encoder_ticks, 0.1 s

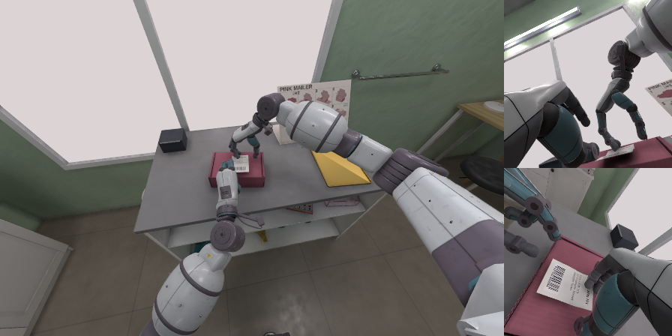R joints 84 35 -62 90 78 -70 -26, 753 -61 99, -3 -9 -100, 30 95 -10, 57, tips 22 19 153, 30 97 155, 7 97 154. L joints 24 17 -39 123 -71 -45 83, 633 4 140, 89 -12 -45, -46 -16 -87, 19, tips 21 -30 153, 23 -86 155, 9 -54 92. Torso joints 458. Base. Head -8 49. Camera 203 -11 634, 65 -9 -75, -14 -99 0
3006,2444,1341,3077,2940,1252,1749,57,22,19,153,30,97,155,7,97,154,2316,2245,1599,3446,1240,1536,2993,19,21,-30,153,23,-86,155,9,-54,92,458,0,0,2048,1958,2603

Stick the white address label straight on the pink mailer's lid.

3007,2440,1332,3069,2933,1245,1749,59,22,19,153,29,95,155,5,102,156,2308,2294,1622,3520,1350,1507,2914,20,21,-30,154,23,-86,155,9,-54,92,458,0,0,2048,1958,2603
